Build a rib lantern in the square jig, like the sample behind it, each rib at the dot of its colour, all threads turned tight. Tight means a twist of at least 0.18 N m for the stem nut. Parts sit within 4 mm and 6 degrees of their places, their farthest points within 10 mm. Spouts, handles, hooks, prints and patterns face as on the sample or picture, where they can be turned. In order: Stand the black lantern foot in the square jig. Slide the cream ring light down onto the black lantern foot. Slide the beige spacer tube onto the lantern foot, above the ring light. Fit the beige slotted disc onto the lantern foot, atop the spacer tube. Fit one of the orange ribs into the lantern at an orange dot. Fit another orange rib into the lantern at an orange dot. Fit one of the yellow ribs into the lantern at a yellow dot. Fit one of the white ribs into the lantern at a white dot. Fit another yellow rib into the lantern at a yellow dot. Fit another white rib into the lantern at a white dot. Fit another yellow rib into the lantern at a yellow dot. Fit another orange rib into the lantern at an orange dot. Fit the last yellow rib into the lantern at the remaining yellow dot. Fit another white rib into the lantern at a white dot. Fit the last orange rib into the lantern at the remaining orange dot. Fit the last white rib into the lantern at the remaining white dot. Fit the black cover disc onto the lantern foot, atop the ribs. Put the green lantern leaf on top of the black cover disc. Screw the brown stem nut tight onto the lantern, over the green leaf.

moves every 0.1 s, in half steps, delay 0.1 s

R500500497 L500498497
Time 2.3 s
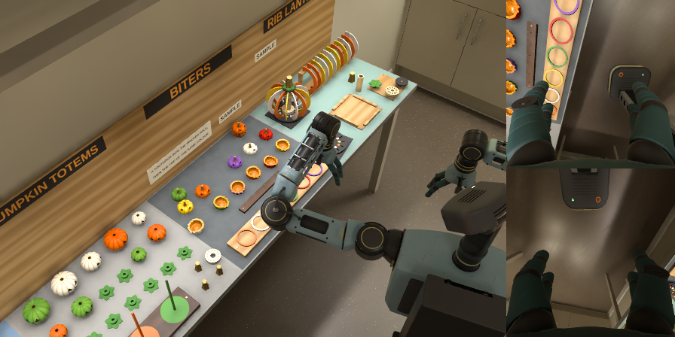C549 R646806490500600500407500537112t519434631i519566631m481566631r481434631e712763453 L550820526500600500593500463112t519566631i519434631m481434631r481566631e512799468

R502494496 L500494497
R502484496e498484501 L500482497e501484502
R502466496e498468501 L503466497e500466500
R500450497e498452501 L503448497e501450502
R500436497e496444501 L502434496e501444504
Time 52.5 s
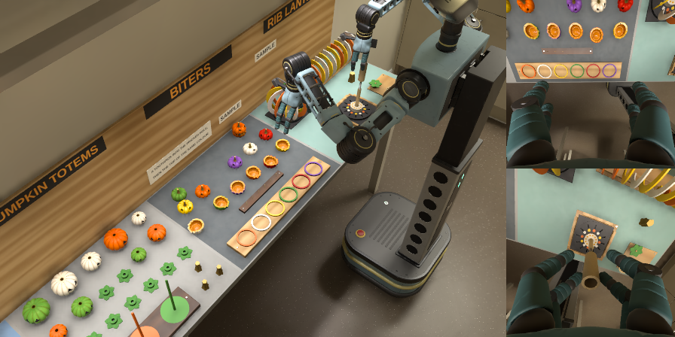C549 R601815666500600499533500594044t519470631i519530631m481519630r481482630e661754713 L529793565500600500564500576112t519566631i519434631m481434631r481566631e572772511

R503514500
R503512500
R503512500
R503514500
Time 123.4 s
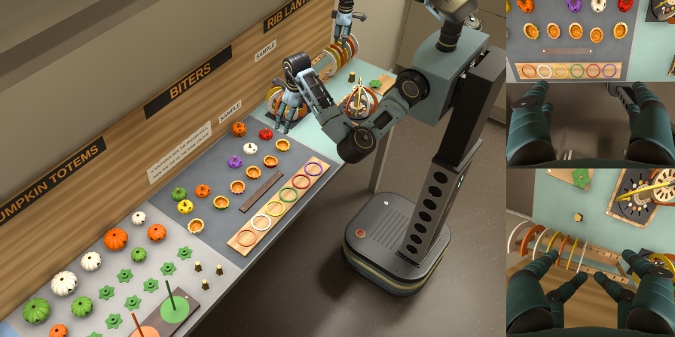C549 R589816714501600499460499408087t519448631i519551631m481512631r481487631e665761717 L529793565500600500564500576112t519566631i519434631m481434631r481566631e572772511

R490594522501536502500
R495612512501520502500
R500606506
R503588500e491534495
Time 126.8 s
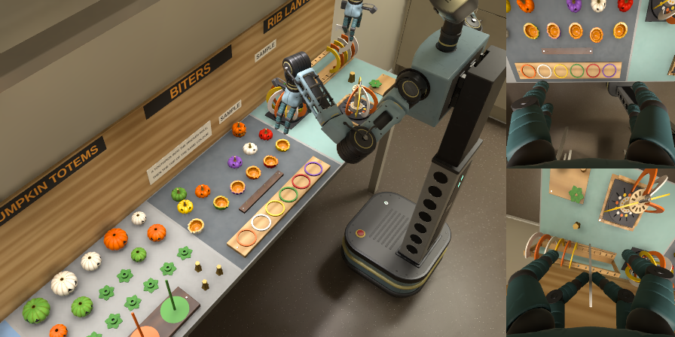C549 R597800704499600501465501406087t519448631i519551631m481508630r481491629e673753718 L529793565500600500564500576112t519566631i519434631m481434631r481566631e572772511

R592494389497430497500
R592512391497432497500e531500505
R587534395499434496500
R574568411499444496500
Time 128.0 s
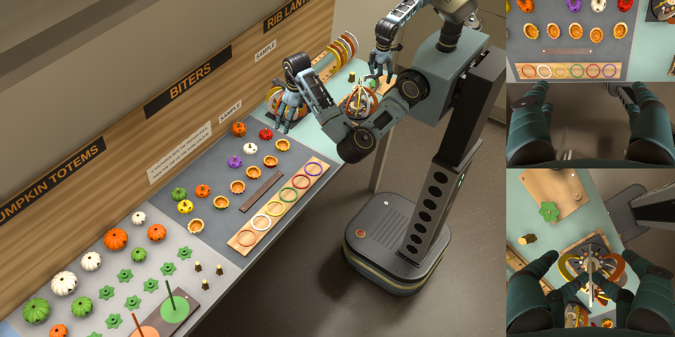C549 R624834671502600500535500406087t519448631i519551631m481508630r481491629e679766722 L529793565500600500564500576112t519566631i519434631m481434631r481566631e572772511

R503516500
hold
hold
hold
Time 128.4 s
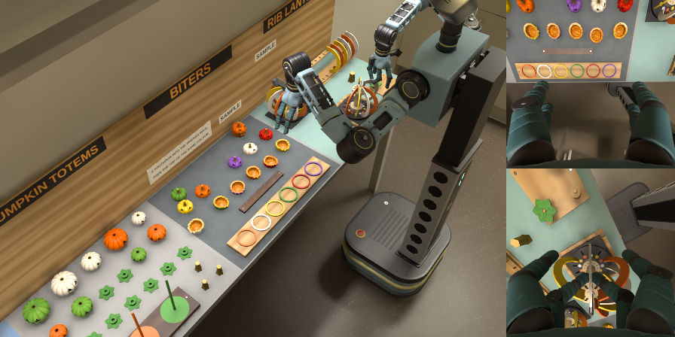C549 R624839671501600500535500406087t519448631i519551631m481508630r481491629e678768722 L529793565500600500564500576112t519566631i519434631m481434631r481566631e572772511

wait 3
R504500499499500498500
R504502499
R504506499
R503510500
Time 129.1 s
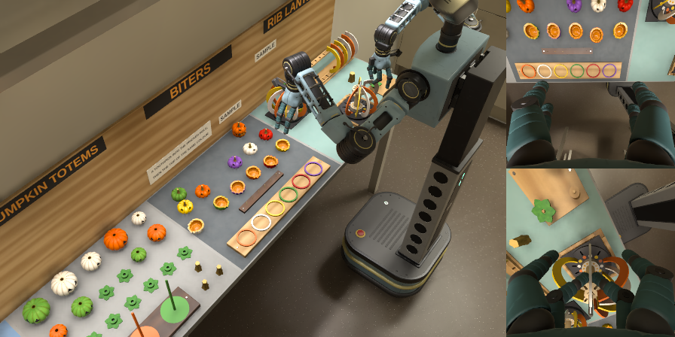C549 R624839671502600500535499406087t519448631i519551631m481508630r481491629e678768722 L529793565500600500564500576112t519566631i519434631m481434631r481566631e572772512

R503512500
R503512500
R503512500
R503512500
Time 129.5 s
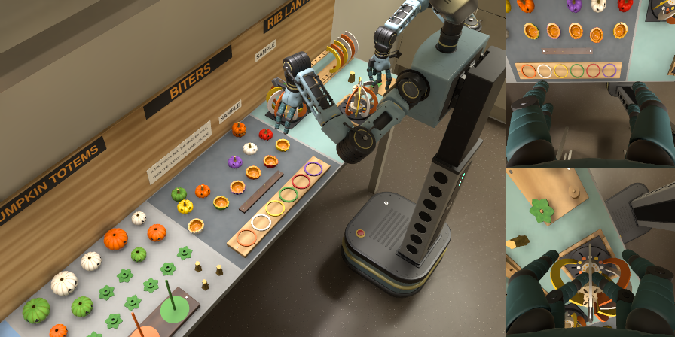C549 R624841671502600500535499406087t519448631i519551631m481508630r481491629e678769722 L529793565500600500564500576112t519566631i519434631m481434631r481566631e572772512

R503512500
R503510500
hold
hold
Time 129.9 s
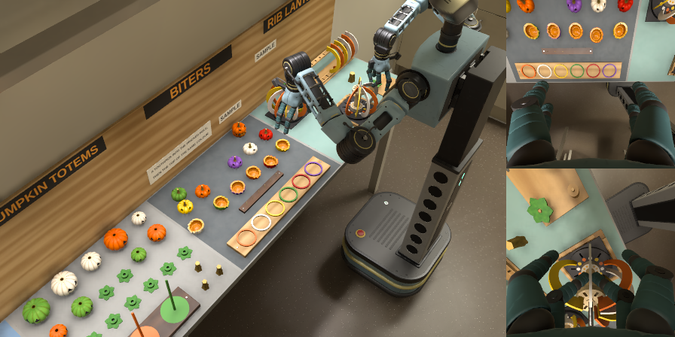C549 R624843671502600500535499406087t519448631i519551631m481508629r481491629e678770722 L529793565500600500564500576112t519566631i519434631m481434631r481566631e572772512

hold
Rm500503500r500497500
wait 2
Rm500503500r500497500
Rm500503501r500498501
Rm500502501r500499501
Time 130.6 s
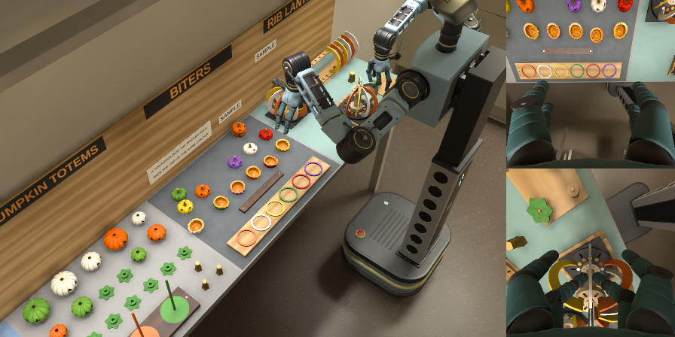C549 R624843671502600500535499406087t519448631i519551631m481511629r481488629e678771722 L529793565500600500564500576112t519566631i519434631m481434631r481566631e572772512

Rr500501501
Rm500500501r500501501
hold
Rr500500501
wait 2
R503478500
R501454502
R498422507500504500500
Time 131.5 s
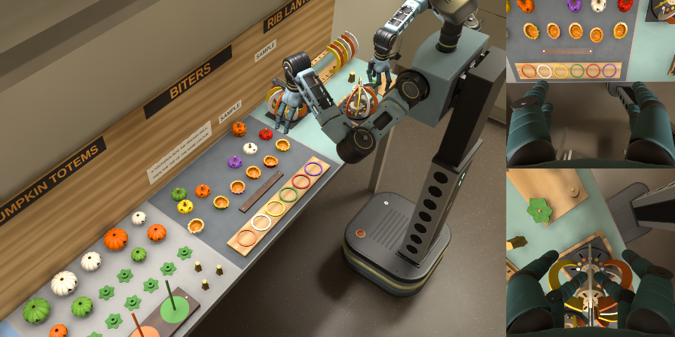C549 R624843671502600500535499406087t519448631i519551631m481512631r481488631e678770722 L529793565500600500564500576112t519566631i519434631m481434631r481566631e572772512

R490402519500512500500
R476400543500524500500e517456499
R461410569500538500500e517460499
R447428592501550502500e512470498
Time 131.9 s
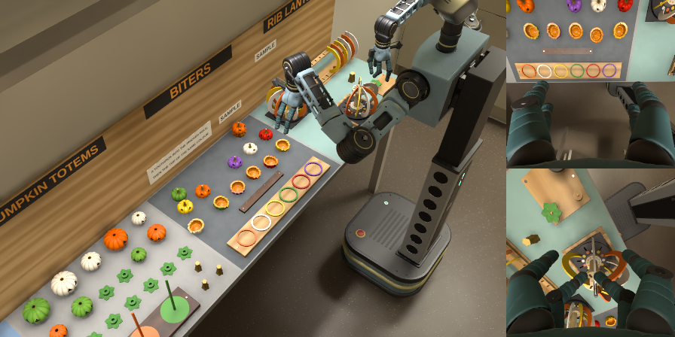C549 R622828674502600500530499404087t519448631i519551631m481512631r481488631e680765722 L529793565500600500564500576112t519566631i519434631m481434631r481566631e572772511

R440442603500556503500e503480497
R437452608501560502500e492486496
R435460609501560502500e483488496
R434464611501562502500e471490493
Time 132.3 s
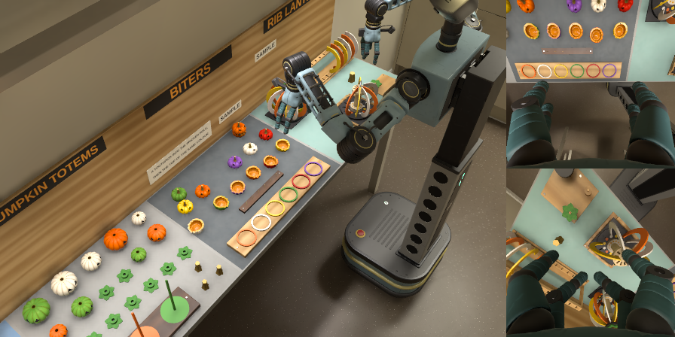C549 R612817690501600499500499400087t519448631i519551631m481512631r481488631e682760722 L529793565500600500564500576112t519566631i519434631m481434631r481566631e572772511

R434466611503562503500e464488491
R434470611504562502500
R435478609504560502500
R443498597504554502500
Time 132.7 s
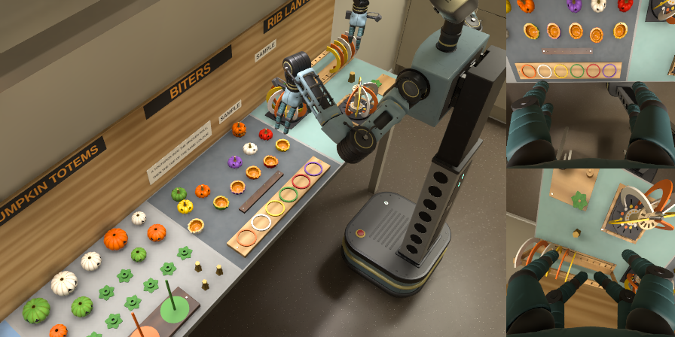C549 R601811708501600499465499406087t519448631i519551631m481512631r481488631e676758720 L529793565500600500564500576112t519566631i519434631m481434631r481566631e572771511

R453524581504546502500
R468568558503532500500
R481606540501522502500e473542496
R491630523e483548499
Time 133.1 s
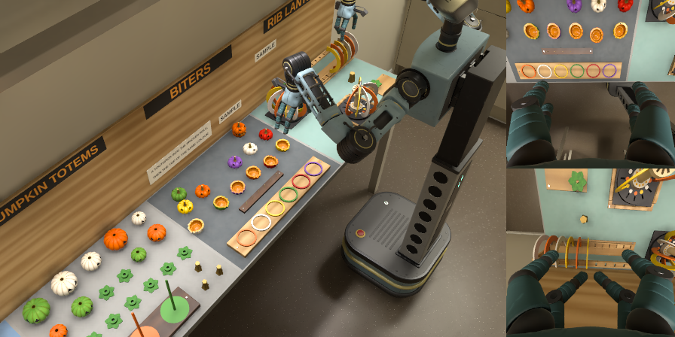C549 R592814722501600499440500420087t519448631i519551631m481512631r481488631e668760718 L529793565500600500564500576112t519566631i519434631m481434631r481566631e572771511

R496630511
R500610503
R503586500
R504564499
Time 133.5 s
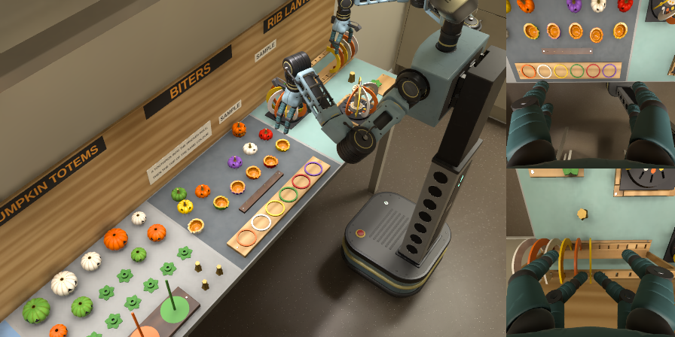C549 R590835725500600499436500423087t519448631i519551631m481512631r481488631e666768718 L529793565500600500564500576112t519566631i519434631m481434631r481566631e572772511

R504548499
R504530499
R503514500
hold
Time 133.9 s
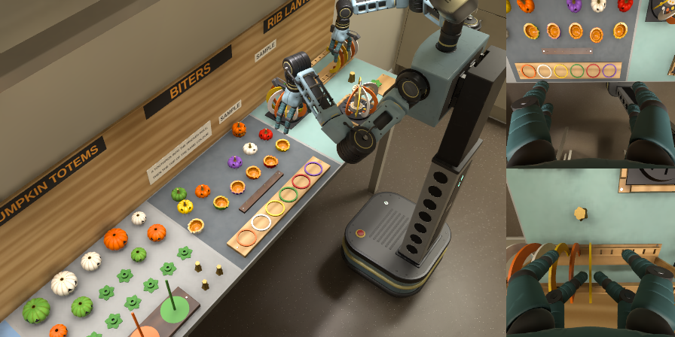C549 R590844725500600500437500423087t519448631i519551631m481512631r481488631e665773718 L529793565500600500564500576112t519566631i519434631m481434631r481566631e572772511

hold
hold
Rm500494498r500507498
hold
Rm500494498r500506498
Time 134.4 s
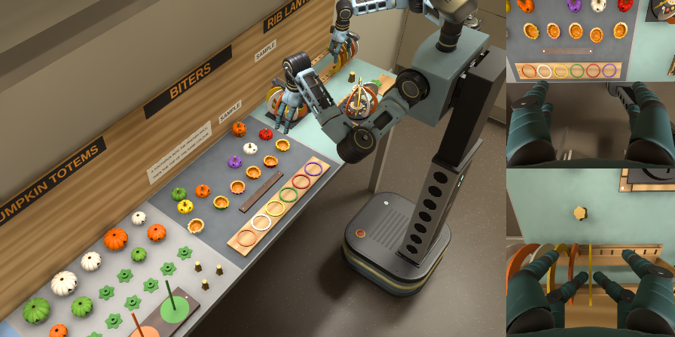C549 R590844725500600500437500423087t519448631i519551631m481510630r481490631e665773718 L529793565500600500564500576112t519566631i519434631m481434631r481566631e572772511

Rm500494497r500506497
Rr500506497
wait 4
R503484500
R503468497
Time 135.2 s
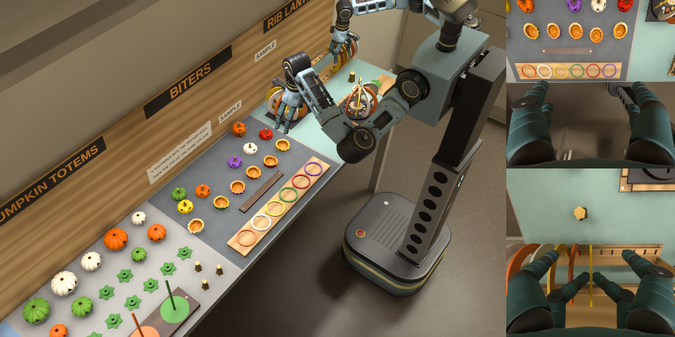C549 R590844725500600500437500423087t519448631i519551631m481509629r481492630e665773718 L529793565500600500564500576112t519566631i519434631m481434631r481566631e572772511

R506442495
R510420487500498500500
R521396466500492500500e524448506
R533382443500486500500
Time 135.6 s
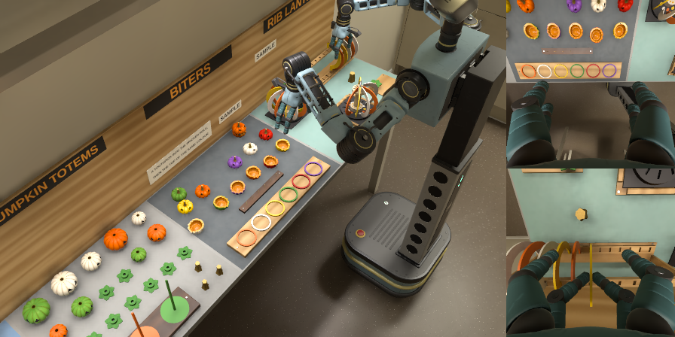C549 R591837725500600500437500423087t519448631i519551631m481509629r481492630e667770718 L529793565500600500564500576112t519566631i519434631m481434631r481566631e572772511

R547382419499482498500
R555388401499478498500
R562402390499474498500
R565410385499472498500
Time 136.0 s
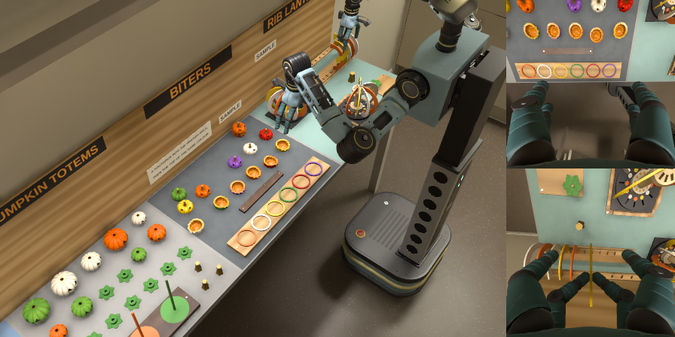C549 R597818713499600500444500417087t519448631i519551631m481509629r481492630e674761720 L529793565500600500564500576112t519566631i519434631m481434631r481566631e572772511

R567420381497472497500e524462498
R569426377499472496500e516460494
R571432373499470496500e509460492
R572438371497470497500e502464490
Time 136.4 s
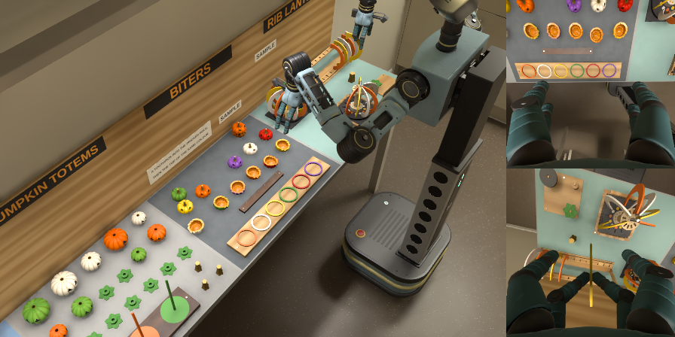C549 R607803694500600501458500409087t519448631i519551631m481509629r481492630e679754720 L529793565500600500564500576112t519566631i519434631m481434631r481566631e572772511

R571450373497470497500e495466488
R570466378497472497500
R560506397497476497500
R548548420497480497500
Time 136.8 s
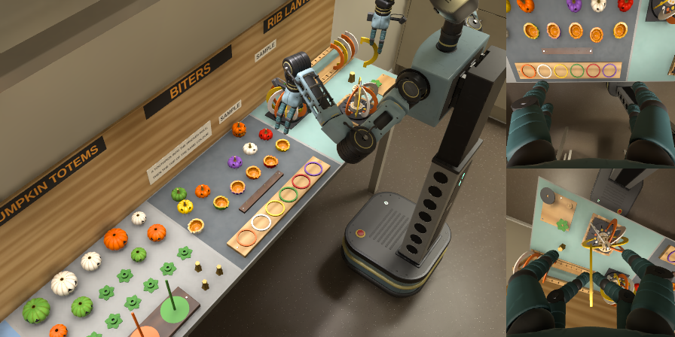C549 R618794673500600501474501404087t519448631i519551631m481509629r481492630e679748718 L529793565500600500564500576112t519566631i519434631m481434631r481566631e572772511

R530598449
R518632469496492498500e476546509
R513652484e476556509
R509652492
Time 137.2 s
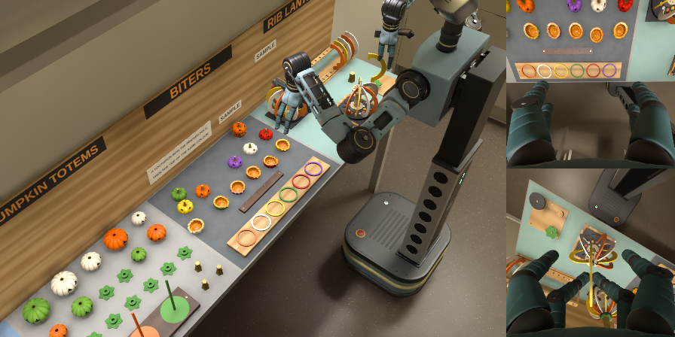C549 R624807662501600501482501402087t519448631i519551631m481509629r481492630e675752718 L529793565500600500564500576112t519566631i519434631m481434631r481566631e572772511

R509638495498498501500
R507616496
R504586499
R503560500
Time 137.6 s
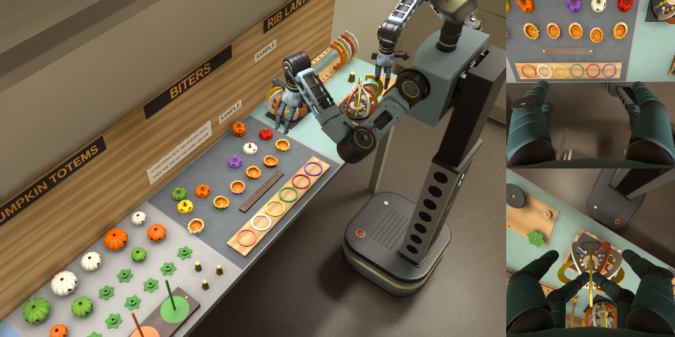C549 R625831661502600500483500401087t519448631i519551631m481509629r481492630e671762719 L529793565500600500564500576112t519566631i519434631m481434631r481566631e572771511

R503534500
hold
hold
hold
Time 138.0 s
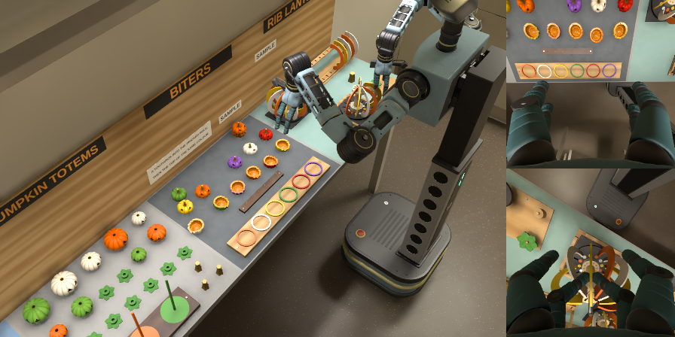C549 R625839661502600500483500401087t519448631i519551631m481509629r481492630e670766719 L529793565500600500564500576112t519566631i519434631m481434631r481566631e572771511

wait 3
R503502500502500499500
R503506500503500500500
R503510500
R501512502
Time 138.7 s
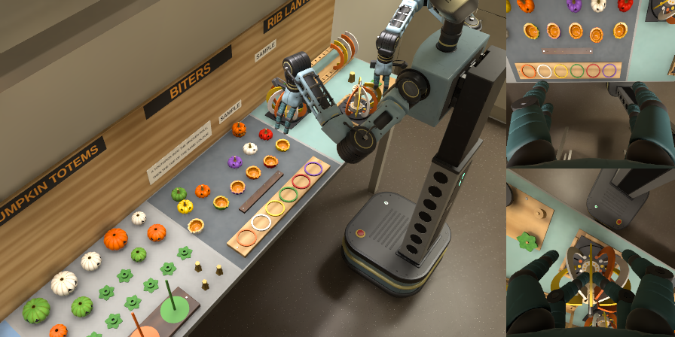C549 R625839661502600500483500401087t519448631i519551631m481509629r481492630e670766719 L529793565500600500564500576112t519566631i519434631m481434631r481566631e572771511

R503512500
R503512500
R503512500
R503512500
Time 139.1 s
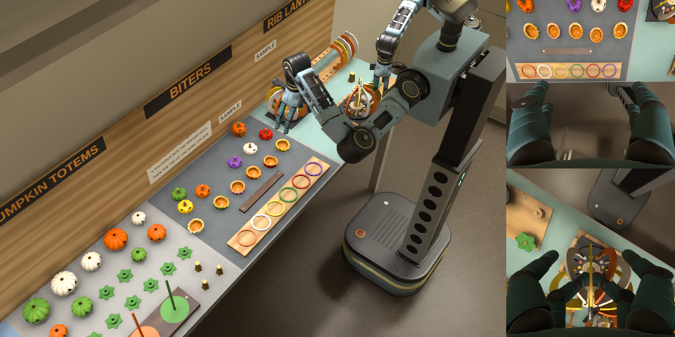C549 R625841661501600501483501401087t519448631i519551631m481509629r481492630e669767719 L529793565500600500564500576112t519566631i519434631m481434631r481566631e572771511

R503508500
R503504500
hold
hold
Rm500503500r500497500
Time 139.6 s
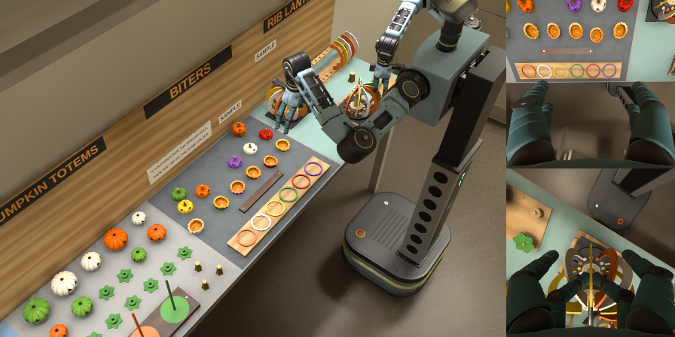C549 R625843661501600501483501401087t519448631i519551631m481509629r481492630e669768719 L529793565500600500564500576112t519566631i519434631m481434631r481566631e572771511

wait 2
Rm500503500r500497500
R503500500m500502501r500497501
Rm500501501r500498501
Rm500500501
Rr500500501
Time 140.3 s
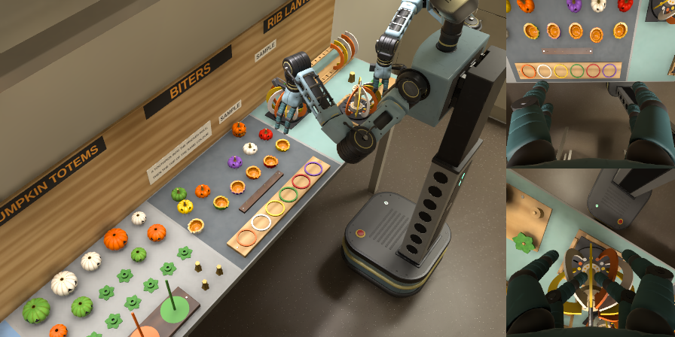C549 R625843661501600501483501401087t519448631i519551631m481513630r481487631e669768719 L529793565500600500564500576112t519566631i519434631m481434631r481566631e572771511

Rm500500501
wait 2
R503476500
R501450502e508470501
R498414510500502500500e520452502
R492392525502504499500
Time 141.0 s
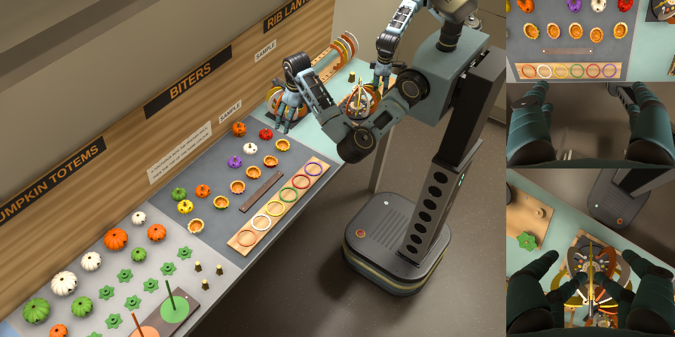C549 R625838661501600501483501401087t519448631i519551631m481513631r481488631e669766719 L529793565500600500564500576112t519566631i519434631m481434631r481566631e572772511

R480388556500512500500
R467398588500518500500
R454416617500526500500
R447434633500528500500
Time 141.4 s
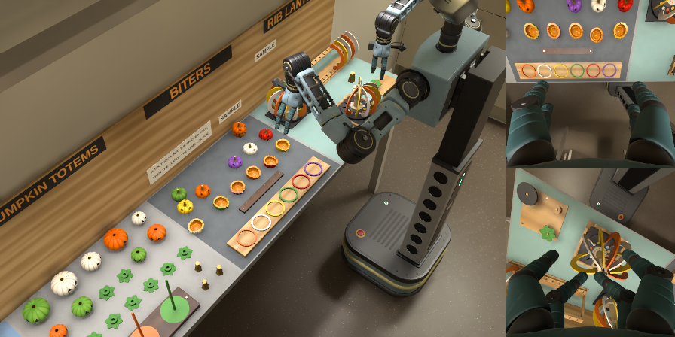C549 R620821671501600501477501403087t519448631i519551631m481513631r481488631e676758720 L529793565500600500564500576112t519566631i519434631m481434631r481566631e572772511

R444446641500530500500e527490504
R444454644501530502500e514490501
R442458645501532502500e499490498
R443460647503532503500e483492496
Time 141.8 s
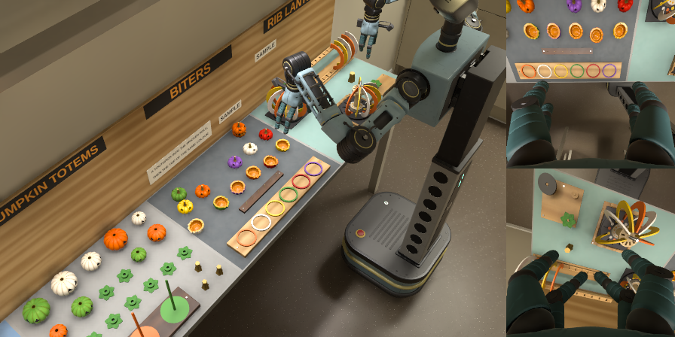C549 R611811694501600499461500408087t519448631i519551631m481513631r481488631e682757721 L529793565500600500564500576112t519566631i519434631m481434631r481566631e572772511

R442464648503532503500e471494493
R445474646503532503500e458496491
R450500631503528503500
R459532610504524502500
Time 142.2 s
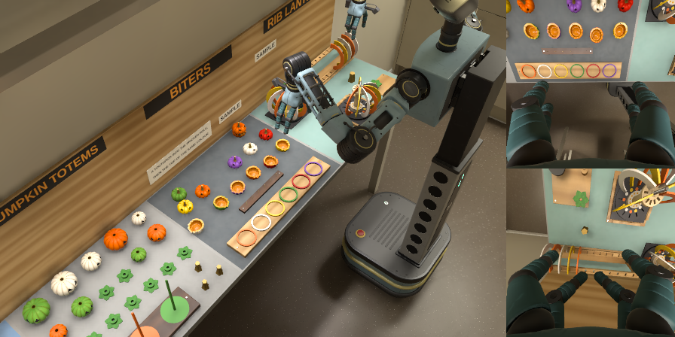C549 R601806718501600499445499417087t519448631i519551631m481513631r481488631e678756720 L529793565500600500564500576112t519566631i519434631m481434631r481566631e572772511

R472580578503516500500
R484620550503510500500
R493644526e484556503
R500644513e491554502
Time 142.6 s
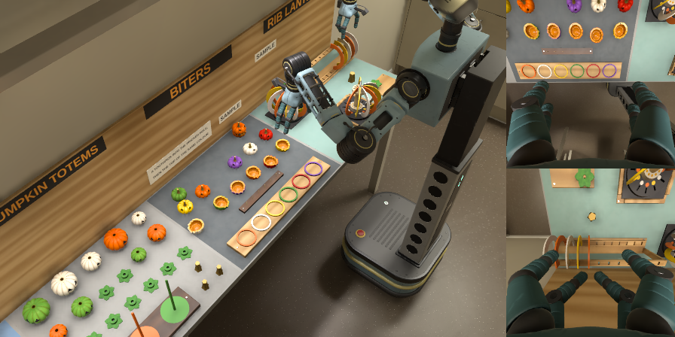C549 R595819730501600499437500422087t519448631i519551631m481513631r481488631e671761719 L529793565500600500564500576112t519566631i519434631m481434631r481566631e572772511

R502622506
R504596502
R503570500501502502500
R503554500
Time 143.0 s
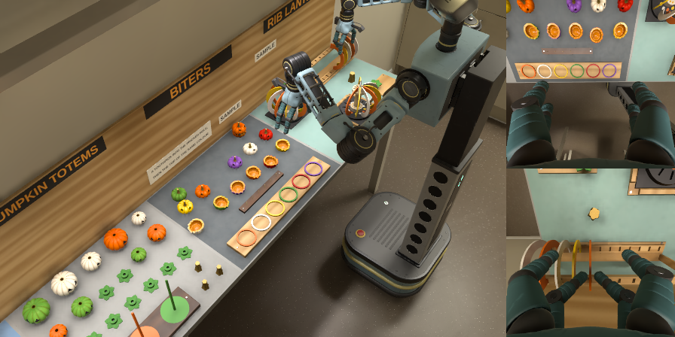C549 R595839731501600500437500423087t519448631i519551631m481513631r481488631e670769719 L529793565500600500564500576112t519566631i519434631m481434631r481566631e572772511

R503534500
hold
hold
hold
